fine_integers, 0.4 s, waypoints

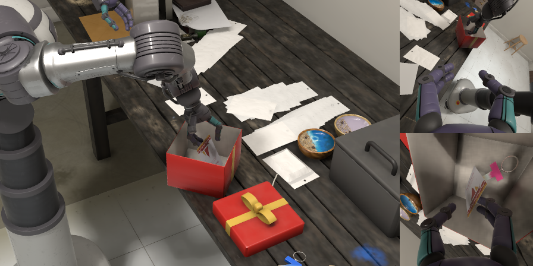R 378 -206 85, 30 -17 -94, -81 47 -34, 28, tips 0 -20 96, 8 19 97, -8 19 97. L 308 96 235, 14 -80 -59, -85 -40 34, 34, tips 0 23 96, 8 -22 97, -8 -22 97. Camera -93 -1057 915, 36 68 -64, 89 -47 0
37811,-20606,8453,-14693,25370,-4464,2795,0,-2008,9617,760,1914,9684,-760,1920,9685,30794,9586,23479,20355,-10658,7117,3421,0,2306,9610,760,-2244,9688,-760,-2244,9687

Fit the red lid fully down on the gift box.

37835,-20706,10905,-14694,25371,-4463,2970,0,-2004,9613,760,2038,9675,-760,2046,9681,30788,9578,23484,20355,-10660,7120,3401,0,2262,9619,760,-2273,9691,-760,-2273,9691
